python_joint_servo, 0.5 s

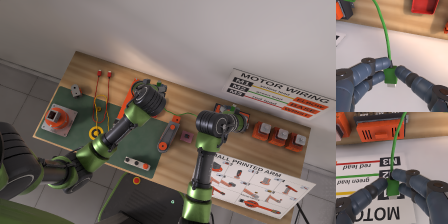R joints -19 0 111 -45 -87 -76, 564 -152 302, 54 8 -84, -17 99 -1, 9, tips 0 -14 145, 12 8 146, -12 15 147. L joints -21 -4 117 -41 -102 -60, 512 145 303, 54 -9 -84, -12 98 -18, 9, tips 0 12 144, 12 -11 145, -12 -16 148. Torso joints 816. Base. Camera 198 -85 1285, 24 14 -96, 49 -87 -1
right.servo_j([-0.334, -0.003, 1.940, -0.792, -1.512, -1.328])
right.gripper.move(0.009)
right.move_thumb(0.000, -0.014, 0.145)
right.move_index(0.012, 0.008, 0.146)
right.move_middle(-0.012, 0.015, 0.147)
left.servo_j([-0.374, -0.068, 2.049, -0.716, -1.777, -1.050])
left.gripper.move(0.009)
left.move_thumb(0.000, 0.012, 0.144)
left.move_index(0.012, -0.011, 0.145)
left.move_middle(-0.012, -0.016, 0.148)
torso.move(0.816)
base.move(0.000, 0.000, 0.000)

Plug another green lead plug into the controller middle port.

right.servo_j([-0.337, -0.005, 1.943, -0.794, -1.514, -1.327])
right.gripper.move(0.000)
right.move_thumb(0.000, -0.003, 0.141)
right.move_index(0.012, 0.000, 0.143)
right.move_middle(-0.012, 0.005, 0.144)
left.servo_j([-0.372, -0.071, 2.054, -0.715, -1.776, -1.050])
left.gripper.move(0.000)
left.move_thumb(0.000, 0.004, 0.141)
left.move_index(0.012, -0.008, 0.144)
left.move_middle(-0.012, -0.003, 0.143)
base.move(0.064, -0.124, -0.009)
